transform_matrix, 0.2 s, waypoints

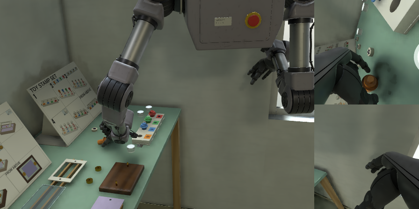R 361 -178 232, 10 57 -82, 98 -19 -1, 96, tips 15 -12 123, 26 105 124, 5 106 125, -16 106 122, -40 102 103. L 211 484 24, 7 60 -79, -100 1 -8, 32, tips 15 -14 124, 23 -78 126, 5 -43 74, -11 -40 66, -27 -38 59. Base. Camera -1129 215 759, 92 2 -39, 1 -100 -4
right matrix: 0.162 0.982 0.100 0.361 0.799 -0.189 0.570 -0.178 0.579 -0.012 -0.815 0.232; gripper: 0.096; thumb: 0.015 -0.012 0.123; index: 0.026 0.105 0.124; middle: 0.005 0.106 0.125; ring: -0.016 0.106 0.122; little: -0.040 0.102 0.103
left matrix: 0.043 -0.997 0.069 0.211 -0.798 0.007 0.603 0.484 -0.601 -0.081 -0.795 0.024; gripper: 0.032; thumb: 0.015 -0.014 0.124; index: 0.023 -0.078 0.126; middle: 0.005 -0.043 0.074; ring: -0.011 -0.040 0.066; little: -0.027 -0.038 0.059
base: 0.000 0.000 0.000

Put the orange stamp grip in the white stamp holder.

left matrix: 0.043 -0.997 0.070 0.211 -0.798 0.008 0.603 0.484 -0.601 -0.081 -0.795 0.025; gripper: 0.025; thumb: 0.015 -0.019 0.124; index: 0.023 -0.073 0.126
